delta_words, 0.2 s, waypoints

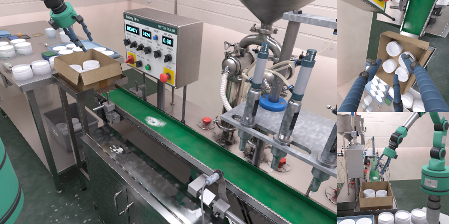R -403 389 1226, 25 87 41, 26 35 -90, 70. Camera 622, 1 53 85, 100 -2 0

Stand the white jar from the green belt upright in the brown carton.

R up 5 near 1 tipaway 0
